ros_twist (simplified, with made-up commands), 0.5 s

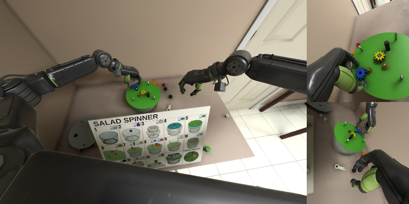R 453 -102 183, 0 0 -100, 36 93 0, 26, tips 15 26 124, 24 67 126, 7 67 126, -10 40 66, -21 39 59. L 516 183 119, -10 -9 -99, -68 73 0, 28, tips 15 -17 124, 15 -76 125, 7 -44 74, -10 -40 66, -21 -39 59. Base. Head 9 56. Camera 93 11 605, 55 8 -83, 15 -99 0

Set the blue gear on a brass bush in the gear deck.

right_twist: {linear: {x: 0.001, y: 0.000, z: 0.000}, angular: {x: 0.00, y: 0.00, z: 0.00}}
right_gripper: {position: 0.026}
right_thumb: {thumb_x: 0.000, thumb_y: 0.000, thumb_z: 0.000}
right_index: {index_x: 0.000, index_y: 0.000, index_z: 0.000}
right_middle: {middle_x: 0.000, middle_y: 0.000, middle_z: 0.000}
right_ring: {ring_x: 0.000, ring_y: 0.000, ring_z: 0.000}
right_little: {little_x: 0.000, little_y: 0.000, little_z: 0.000}
left_twist: {linear: {x: 0.000, y: -0.001, z: 0.006}, angular: {x: 0.00, y: 0.00, z: 0.00}}
left_gripper: {position: 0.020}
left_thumb: {thumb_x: 0.000, thumb_y: -0.011, thumb_z: 0.000}
left_index: {index_x: 0.000, index_y: 0.010, index_z: 0.000}
left_middle: {middle_x: 0.000, middle_y: 0.000, middle_z: 0.000}
left_ring: {ring_x: 0.000, ring_y: 0.000, ring_z: 0.000}
left_little: {little_x: 0.000, little_y: 0.000, little_z: 0.000}
cmd_vel: {linear: {x: 0.000, y: 0.000}, angular: {z: 0.000}}
head: {pan: 0.00, tilt: 0.00}
